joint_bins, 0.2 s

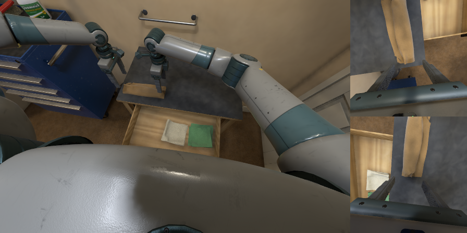R joints 68 -6 -82 73 66 -93 -11, 575 160 875, 0 0 -100, 100 -3 0, 91. L joints 93 57 -118 100 88 -65 -50, 575 403 874, -1 -1 -100, -100 3 1, 93. Torso joints 769. Base. Camera 116 12 1471, 41 6 -91, 15 -99 0

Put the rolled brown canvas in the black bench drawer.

126 127 126 122 126 132 124 187 124 126 127 125 125 132 129 185 128 128 128 128
